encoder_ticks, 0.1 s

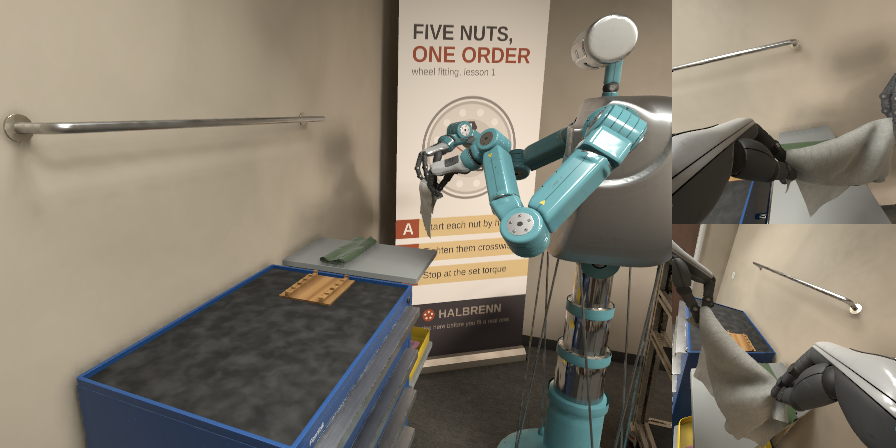R joints 53 31 -36 99 66 -69 9, 526 -91 1217, 3 35 -94, 77 59 24, 0, tips 11 49 122, 20 47 124, 3 56 127. L joints 33 28 -33 136 17 -96 78, 448 117 1211, 29 -45 -85, -93 -34 -14, 0, tips 15 -44 125, 22 -51 126, 3 -44 124. Torso joints 490. Base. Camera 181 1424 1439, 40 -88 -24, -91 -42 -1
2648,2401,1634,3174,2796,1268,2152,0,11,49,122,20,47,124,3,56,127,2425,2367,1675,3597,2236,954,2931,0,15,-44,125,22,-51,126,3,-44,124,490,0,0,2048

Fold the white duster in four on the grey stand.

2635,2406,1635,3186,2783,1278,2165,0,16,56,120,20,43,122,5,49,124,2442,2360,1664,3596,2231,924,2930,0,18,-75,111,18,-29,116,5,-38,121,490,0,0,2048
